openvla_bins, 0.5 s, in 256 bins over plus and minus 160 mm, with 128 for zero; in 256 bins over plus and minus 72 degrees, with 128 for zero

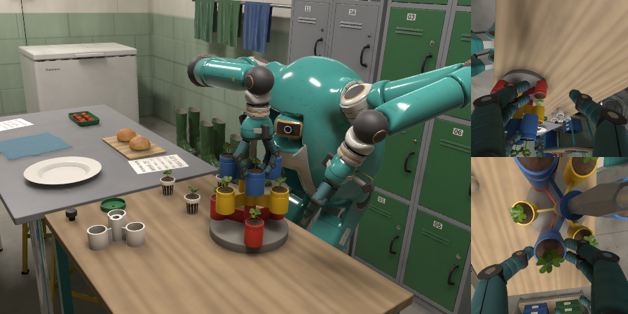R 51 33 1183, -3 93 36, 86 -16 48, 45, tips 0 -32 146, 12 30 147, -12 31 147. L 186 114 1068, -41 76 51, -48 29 -83, 61, tips 0 40 146, 12 -39 147, -12 -39 147. Base. Camera 675, 3 -94 -35

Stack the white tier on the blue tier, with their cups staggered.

124 94 115 126 132 128 116 128 123 128 128 133 128 128 134 128 128 128 128 128 128 128 126 128 128 128 128 128 128 128 128 128 128 128 128
